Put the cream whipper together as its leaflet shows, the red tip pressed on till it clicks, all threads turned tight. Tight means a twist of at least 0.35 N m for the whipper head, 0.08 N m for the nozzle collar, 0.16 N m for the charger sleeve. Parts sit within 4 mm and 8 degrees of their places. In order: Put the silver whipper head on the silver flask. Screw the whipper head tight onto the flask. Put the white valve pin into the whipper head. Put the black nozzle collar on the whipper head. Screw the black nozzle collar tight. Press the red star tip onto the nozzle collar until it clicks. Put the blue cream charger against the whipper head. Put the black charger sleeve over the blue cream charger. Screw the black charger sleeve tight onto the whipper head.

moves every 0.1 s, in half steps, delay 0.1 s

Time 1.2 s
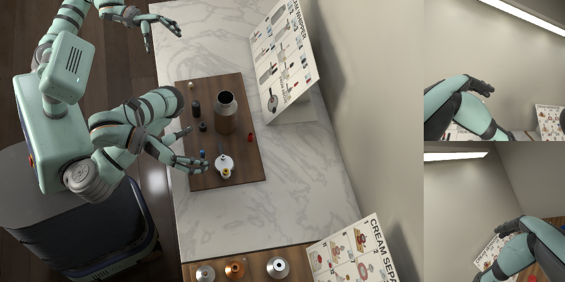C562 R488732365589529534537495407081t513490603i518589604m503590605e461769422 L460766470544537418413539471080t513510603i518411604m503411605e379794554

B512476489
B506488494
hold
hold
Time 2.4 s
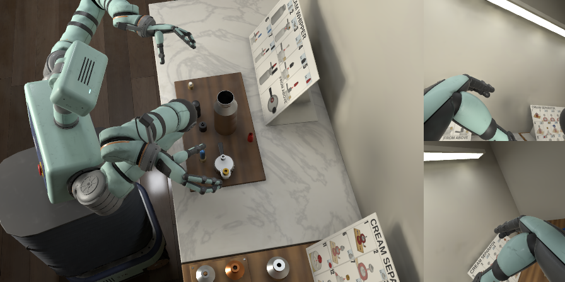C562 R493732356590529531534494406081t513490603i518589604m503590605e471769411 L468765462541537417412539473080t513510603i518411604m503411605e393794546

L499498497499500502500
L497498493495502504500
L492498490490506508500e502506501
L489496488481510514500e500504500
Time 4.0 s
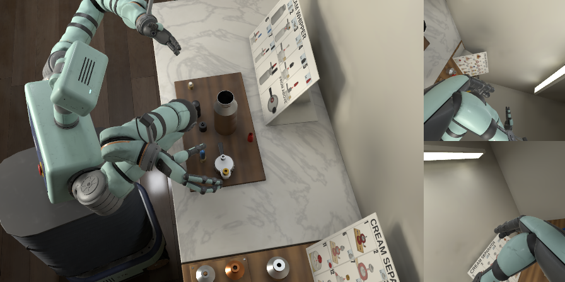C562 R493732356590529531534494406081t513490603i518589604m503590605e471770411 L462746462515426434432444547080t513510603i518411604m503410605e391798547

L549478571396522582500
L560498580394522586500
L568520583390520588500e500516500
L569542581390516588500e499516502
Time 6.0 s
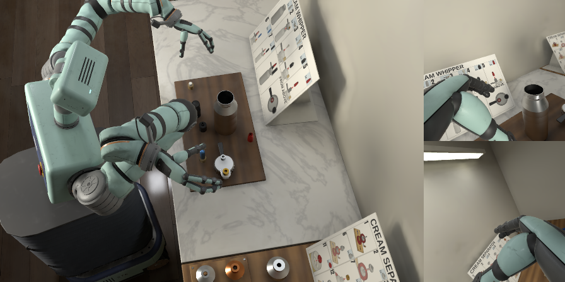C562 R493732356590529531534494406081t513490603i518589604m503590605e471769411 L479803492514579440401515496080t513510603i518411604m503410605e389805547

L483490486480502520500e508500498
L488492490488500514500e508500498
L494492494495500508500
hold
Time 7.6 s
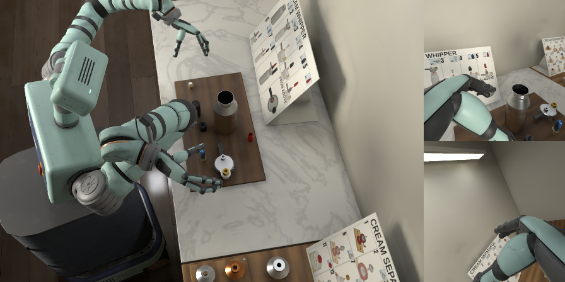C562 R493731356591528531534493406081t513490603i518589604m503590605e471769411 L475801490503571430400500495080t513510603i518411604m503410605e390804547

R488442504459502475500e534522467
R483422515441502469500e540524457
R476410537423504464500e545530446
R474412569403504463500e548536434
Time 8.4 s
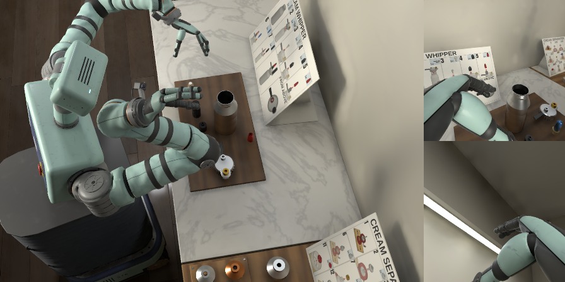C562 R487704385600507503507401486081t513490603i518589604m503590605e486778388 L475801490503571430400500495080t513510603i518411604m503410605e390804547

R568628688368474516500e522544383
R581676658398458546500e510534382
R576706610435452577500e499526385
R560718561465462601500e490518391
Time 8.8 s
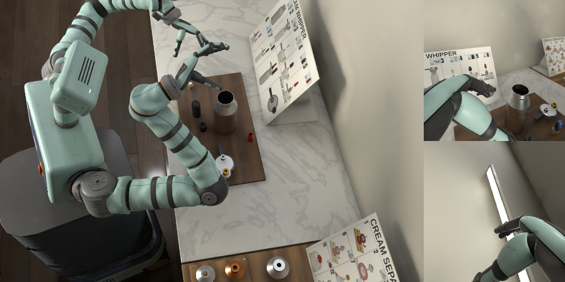C562 R502736423595531510516429569081t513490603i518589604m503590605e491786365 L475801490503571430400500495080t513510603i518411604m503410605e390804547

R540712519482480615500e484514401
R518688488494496615500e478508414
R498654470501508608500e475504424
R488620463504518596500e477502440
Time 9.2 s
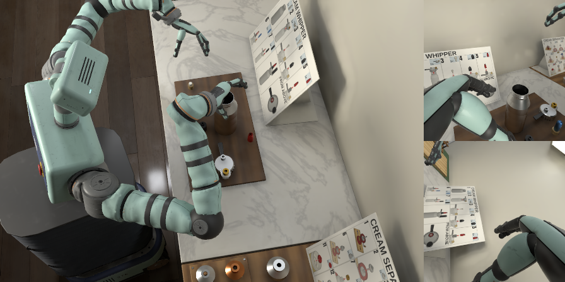C562 R508782427541590512552466578081t513490603i518589604m503590605e488789343 L475801489503571430400500495080t513510603i518411604m503410605e390804547

R485586464505520577500e481502456
R487556472503518557500e485500469
R490530482502512537500
R494510491501506517500
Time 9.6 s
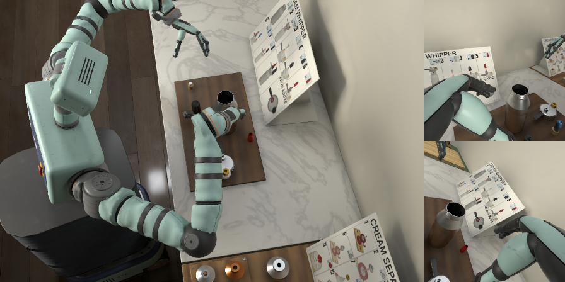C562 R504799420493599512572497569081t513490603i518589604m503590605e484789332 L475801489503571430400500495080t513510603i518411604m503410605e390804547

hold
hold
hold
hold
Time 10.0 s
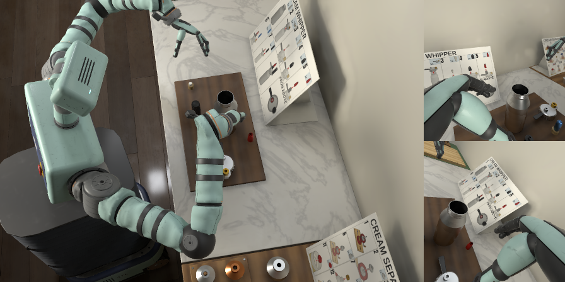C562 R503800420488598513573500568081t513490603i518589604m503590605e483789331 L475801489503571430400500495080t513510603i518411604m503410605e390804547

R497496498
R497494498
R497494498
hold
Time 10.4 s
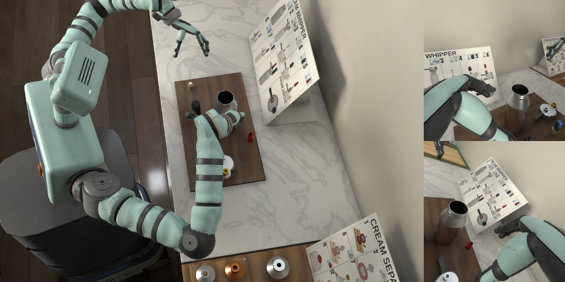C562 R503800419488598513573500568081t513490603i518589604m503590605e483788331 L475801489503571430400500495080t513510603i518411604m503410605e390804547

hold
R487482487498486499500 L503486481498486499500
R474474474498468499500 L510480463494468498500
R468504465498448496500 L510510452489450498500
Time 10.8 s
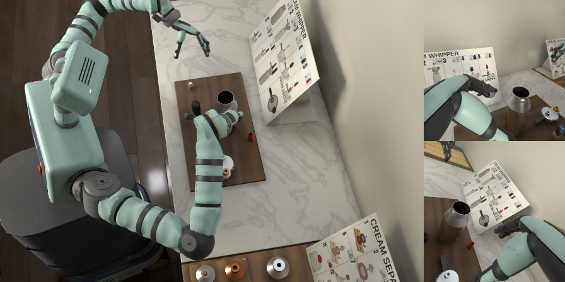C562 R501798418488599511568500573081t513490603i518589604m503590605e483788330 L476799487509570429401500488080t513510603i518411604m503410605e390803547

R470542466496434495500 L508550448484436495500e507514497
R482562481497426493500 L505572456479432489500e516552494
R494570498499422494500 L506582466472432481500e528592483
R503568507499422494500 L507588471465438470500e531652460
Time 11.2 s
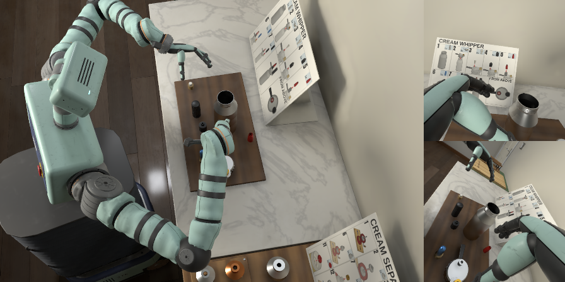C562 R497807412489599503524499597081t513490603i518589604m503590605e481796325 L479811477545559433417500444080t513510603i518411604m503410605e392805546

R505564510499424494500 L509588472461446460500e513720418
R506564513500424493500 L515586474461458458500e477740378
R507562514501424491500 L521580475465468458500e449702359
R507564514503424492500 L526558474478478469500e461632377
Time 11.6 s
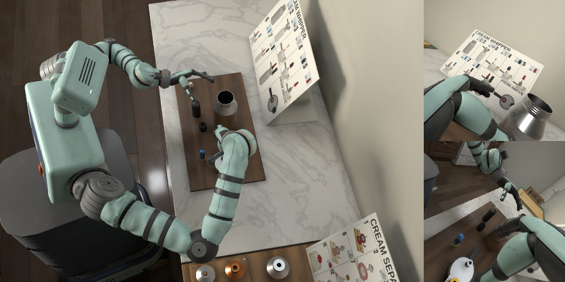C562 R499823414493600498466499594081t513490603i518589604m503590605e485810333 L484828472579523443441499419080t513511603i518411604m503410605e393846531

R509568515503424492500 L531532475489488481500e489570411
R511572517503430495500 L522514485e500532452
R509574515503438495500 L505506496498498496500e501510484
R505564510503456495500 L497500501e499502497
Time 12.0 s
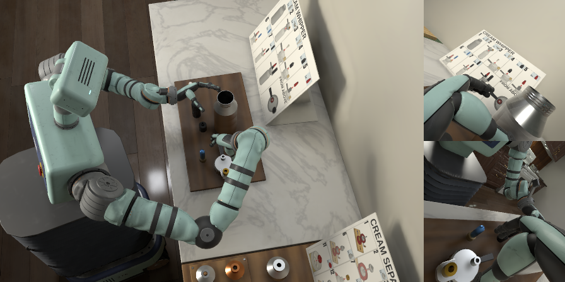C562 R501839418498600499422499562081t513490603i518589604m503590605e488819346 L490834468585509448448500415080t513510603i518411604m503410605e389865511

R499548504502474497500
R497526501
R498506499
R498498499498500499500
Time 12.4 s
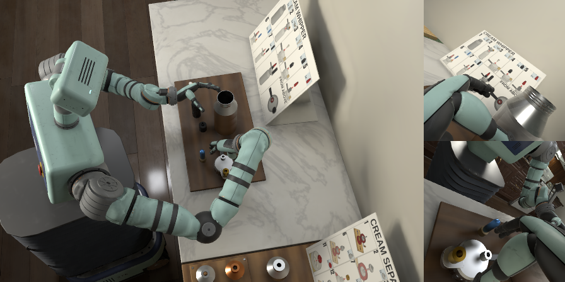C562 R502848419499600501412499548081t513490603i518589604m503590605e487824351 L490834468585508448448500415080t513510603i518411604m503410605e389865511

hold
hold
hold
hold
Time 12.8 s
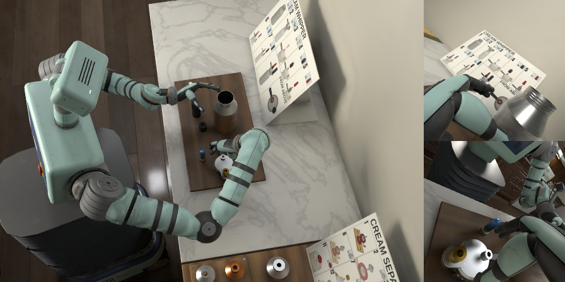C562 R502848419500600500412500547081t513490603i518589604m503590605e487824351 L490835468585508448448500415080t513510603i518411604m503410605e389865511

hold
L496496502
hold
hold
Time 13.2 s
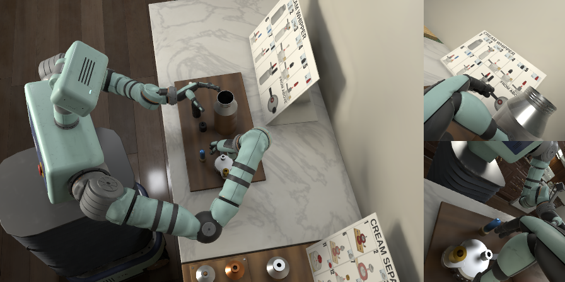C562 R502848419500600500412500548081t513490603i518589604m503590605e487824351 L489834468585508448448500415080t513510603i518411604m503410605e389865511

hold
R496514499 L515498488e516508479
R493532500 L530500476502500501500e526514457
R491540499500502500500 L536500474e528516449
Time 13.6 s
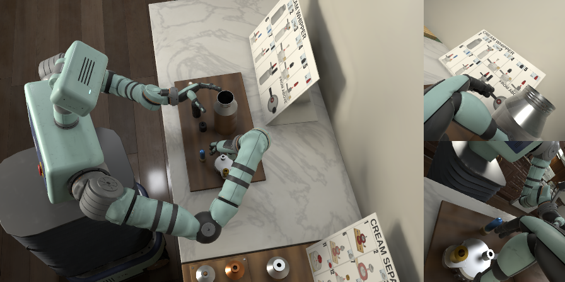C562 R502851419500600500412500548081t513490603i518589604m503590605e487825351 L492835467585508448448500415080t513510603i518411604m503410605e390866509

R493536500 L534500477e525512452
R494530501 L530500479
R497522501 L525498483
R497514501 L519498486
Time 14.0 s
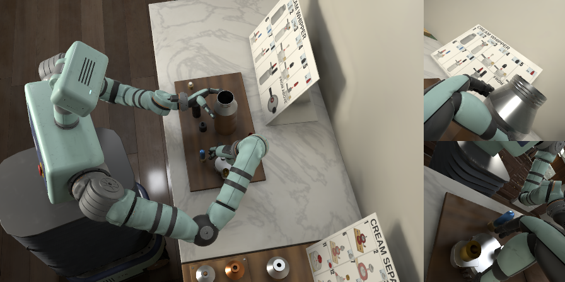C562 R501859419500600500412500548081t513490603i518589604m503590605e485831351 L500835462585509448448500415080t513510603i518411604m503410605e396868500

R497510501 L514498490
L509498494
L506498494
hold
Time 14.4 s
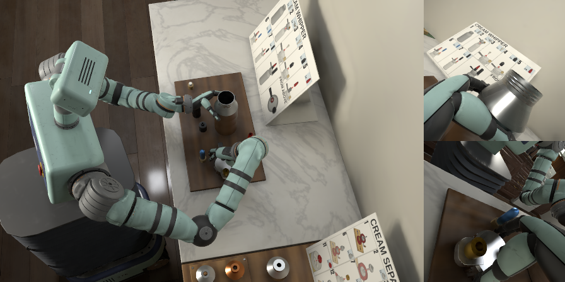C562 R501861419500600500413500548081t513490603i518589604m503590605e484833352 L503836460585509448448500415080t513511603i518410604m503410605e399868497

hold
Li500502501
hold
Rt500502501i500498501m500497500 Lm500503500
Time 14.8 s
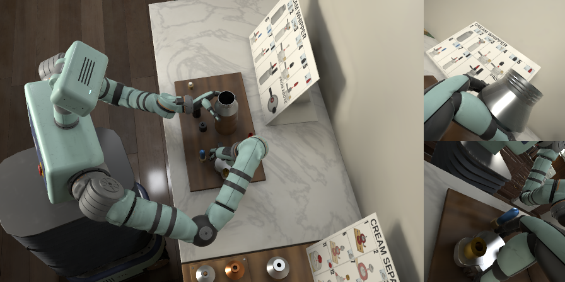C562 R501861419500600500412500548081t513490603i518589604m503590605e484833352 L503836460585509448448500415080t513511603i518410604m503410605e399868497

Rt500505501i500495501m500495500 Li500501500m500505500
Rm500495500 Lm500505500
Rt500505500i500495500m500495500 Lm500505500
Rt500506500i500495500m500495500 Lm500505500
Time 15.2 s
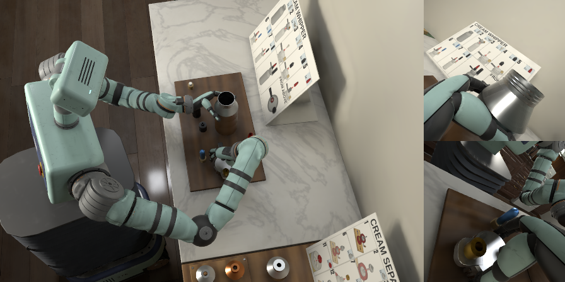C562 R501861419500600500412500548078t513494604i518584605m503585605e484833352 L503836460585509448448500415080t513512603i518411604m503415605e399868497

Rt500506500i500495500m500495500 Lm500505500
Rt500506500i500495500m500495500 Lt500492502i499505501m500502500
Rt500501500i500495500m500495500 Lt500476504i499515503m500506500
Ri500495500m500495500 Lt501462503i499524504m500512500
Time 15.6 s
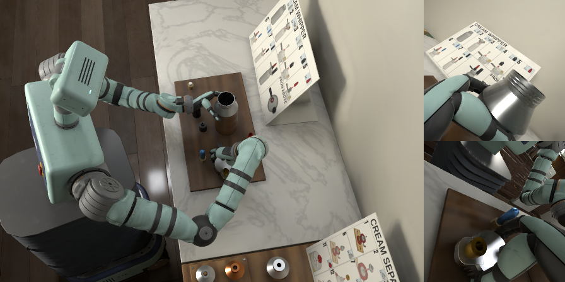C562 R501861419500600500412500548066t513500604i518578605m504579605e484833352 L503836460585509448448500415080t513510603i518413605m504418605e399868497

Ri501500500m500495500 Lt501458501i499526503m500514500
Ri500501500m500495500 L498498499
R498498499t500508501i500495500m500498500
Rt501524500i499485500m500494500 Lt502459501
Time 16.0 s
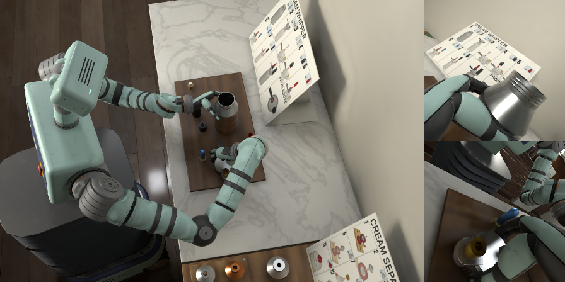C562 R501861419500600500412500548065t513499604i518577605m504575605e484833352 L503836460585509448448500415078t512508604i519416606m504420606e399868497

Rt502538495i499476498m500489498
R498492499t502542493i499474497m500487498
R496472499500506500500t503541492m500486498
R493444500500512500500i499474496
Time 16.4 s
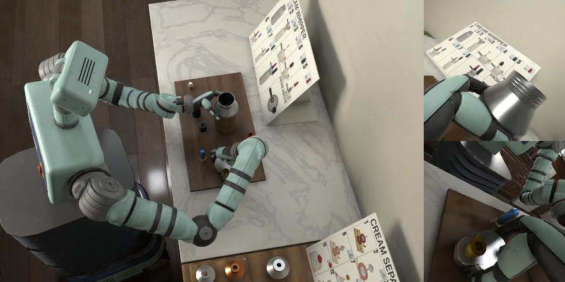C562 R501860419500600500413500549060t513502605i518575605m503574605e484833351 L503836460585509448448500415078t513508604i519416606m504420606e399868497

R486418500500516500500m501486498e512466489
R479400503500516500500
R475394512500516500500
R476392525502516501500
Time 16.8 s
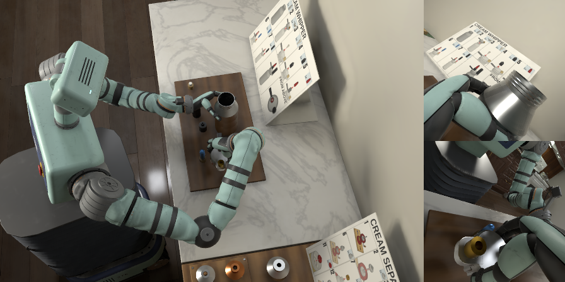C562 R498842419500600500419500559060t513503605i517575605m503575605e486825348 L503836460585509448448500415078t513509604i519416606m504420606e399868497

R482396538502514501500
R489402553500510500500
R498412568500506500500
R506422578e513450590
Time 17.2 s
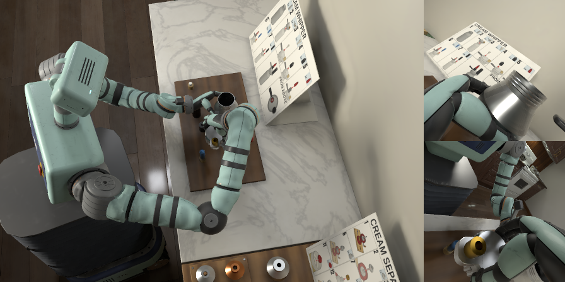C562 R495821429500600500425500566060t513503605i517575605m503575605e491811354 L503836460585509448448500415078t513509604i519416606m504420606e399868497

R515436586502496501500
R521452592503492499500
R525472593501488498500
R526490584501484498500
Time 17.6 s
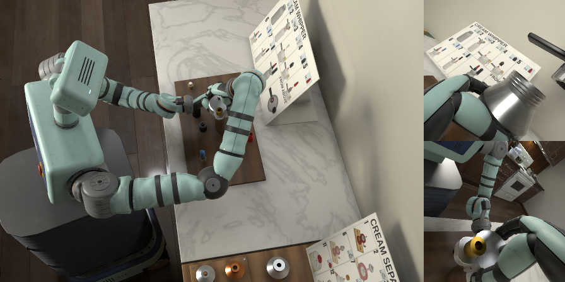C562 R499809448499600500422499563060t513503605i517575605m503575605e492799375 L503836460585509448448500415078t513509604i519416606m504420606e399868497

R518512557502480497500
R509528530502478497500
R503522509501486498500
R500506500t501539492i500473496
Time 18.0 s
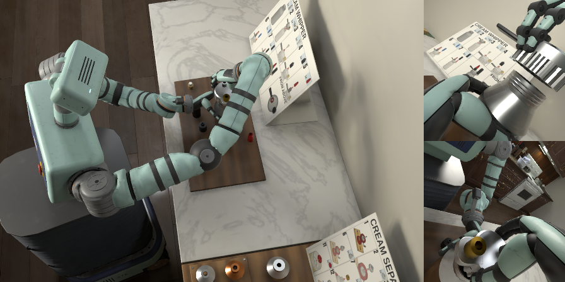C562 R502812460499600500414499551060t513503605i517575605m503575605e487794393 L503836460585509448448500415078t513509604i519416606m504420606e399868497

hold
R497496498501500498500
hold
hold
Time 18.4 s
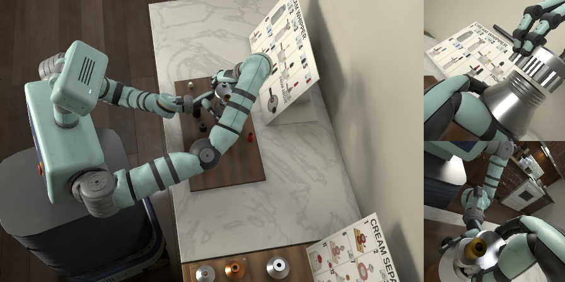C562 R502813460500600500414500551060t511502605i519575605m504575605e487794394 L503836460585509448448500415078t513509604i519416606m504420606e399868497

R499496494
R499496490500502500500t504540492
R500496488
R500494488500502500500
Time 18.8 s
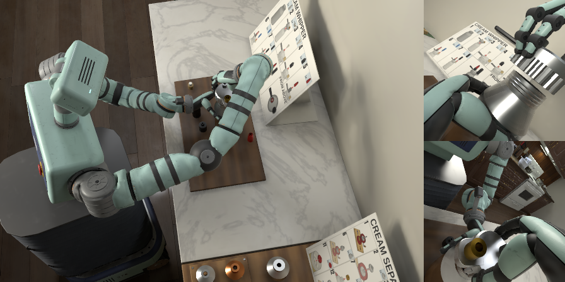C562 R503813459500600500414500551060t511502605i519575605m504575605e487794393 L503836460585509448448500415078t513509604i519416606m504420606e399868497

Lt502459501i498523502
hold
hold
R497500498t505540492i498474496
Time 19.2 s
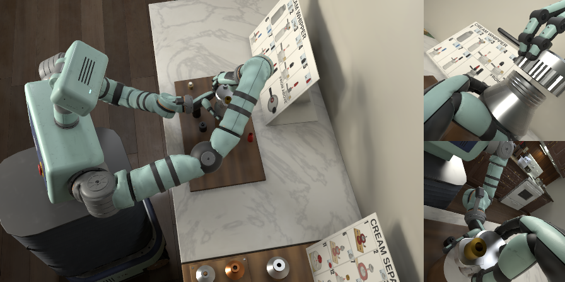C562 R503812458500600500414500552060t512502605i519575605m504575605e488795392 L503836460585509448448500415078t513509604i518416606m504420606e399868497

R497504498500502500500
R497504498
R497504498
R497504498
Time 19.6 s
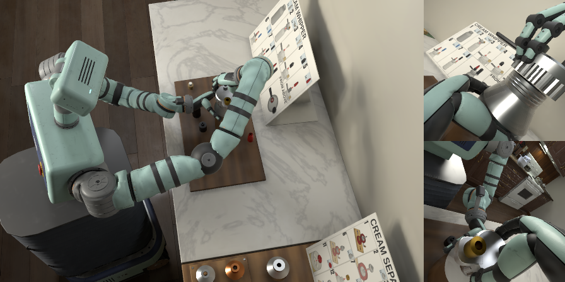C562 R503814458500600500415500553060t514502605i518575605m503574605e488796392 L503836460585509448448500415078t513509604i518416606m504420606e399868497

R498504499
R498502499
hold
hold
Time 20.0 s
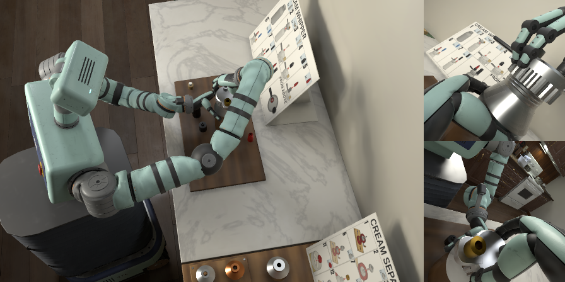C562 R503815458499600500415499553060t514502605i518575605m503574605e488797392 L503836460585509448448500415078t513509604i518416606m504420606e399868497

hold
hold
R498500496
R497504498
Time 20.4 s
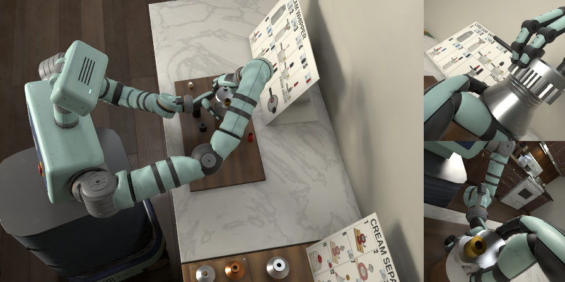C562 R503815458500600500415500553060t514502605i518575605m503574605e488797392 L503836460585509448448500415078t513509604i518416606m503420606e399868497

R497502498
R498500499500508500500
R499500497500546500500 Li499522503
R498498496500588500500
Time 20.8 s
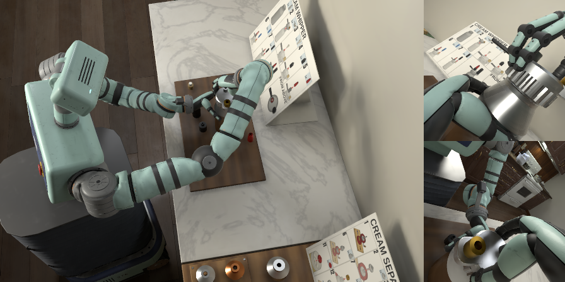C562 R503817459499600500419500558060t513502605i518575605m503574605e488798391 L503836460585509448448500415078t513509604i518416606m503420606e399868497

R499498494500610500500
R499498494501614498500e510526426
R498498496501612498500
R498498496502612501500
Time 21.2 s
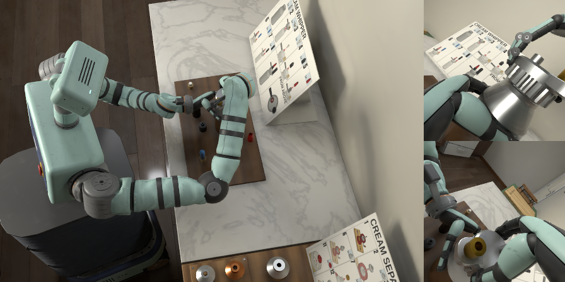C562 R503817458500600500486500599060t513503605i518575605m503575605e492805374 L503836460585509448448500415077t513508604i518417606m503420606e399868497

R498498496500612500500
R497498498500612500500e501450503
R497498498500612500500
R497498498499612502500 Lt501459501
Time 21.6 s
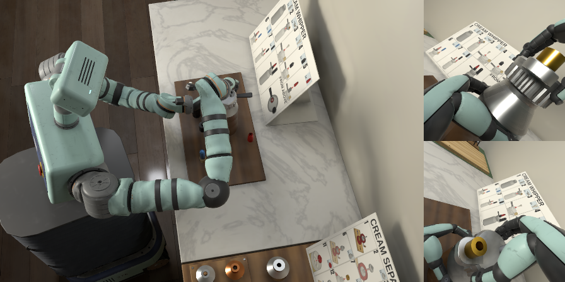C562 R503817458500600501564499577060t513503605i518575605m503575605e492798368 L503836459585509448448500415077t513508604i518417606m503420606e399868497

R497498498499614502500
R496498499498614499500
R496498499498614499500
R497500498497612501500
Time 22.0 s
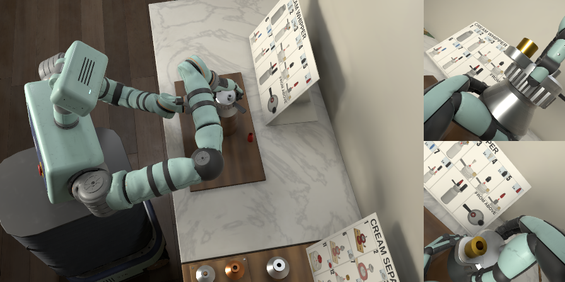C562 R503817458500600501600500503060t513503605i518575605m503575605e489779380 L503836460585509448448500415077t513508604i518417606m503420606e399868497

R497500498497610501500e425410599
R497500498497604498500t502539492i499472496e405414605
R499496497499568497500e429450575
R499496497501526498500
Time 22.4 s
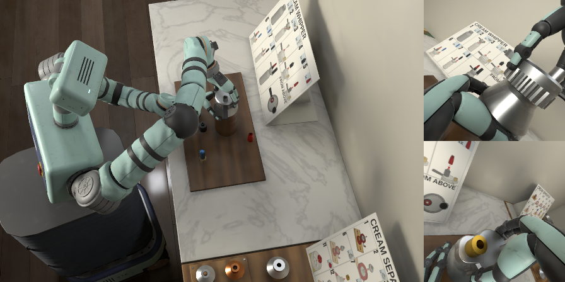C562 R503817458500600500574500432060t514503605i519575605m504575605e473759400 L503836460585509448448500415077t513508604i518417606m503420606e399868497

R501496496
hold
R498498496t501532496i498478498m500489499
R497498498t500512500i499492500m500496500 Lt500459501i500520503
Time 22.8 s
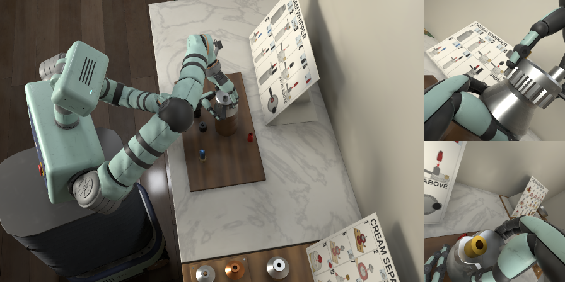C562 R503817458500600500570500428060t514503605i519575605m504575605e469757403 L503836460585509448448500415077t513508604i518417606m503420606e399868497

Rt500499500i500501500m500501500e493498510
Rt500499500m500501500
R498498496498496499500t500499500i500502500m500502500
R499498497500456500500t500499500i500502500m500502500e518496469
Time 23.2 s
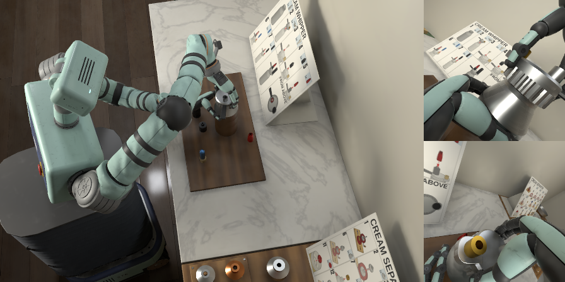C562 R503818458500600500570500429064t514500604i519577605m504576605e468756404 L503836460585509448448500415077t513508604i518416606m503420606e399868497

R499496497500410500500t500496500i500505500m500505500
R498484496500390500500t499493500i500507500m500508500
R498470496502384501500i499505500e568544389
R499450497503382499500t499498500e564562387
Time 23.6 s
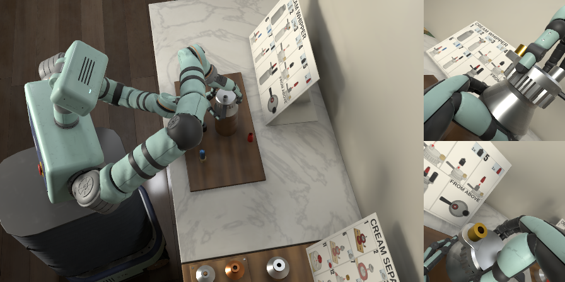C562 R503816458500600499599500487077t513494605i519584605m504583606e476756390 L503836460585509448448499415077t513508604i518416606m503420606e399868497

R502434497503384499500
R501448498502384501500
R501472498500384500500
R501488498503384499500 Lt499459501
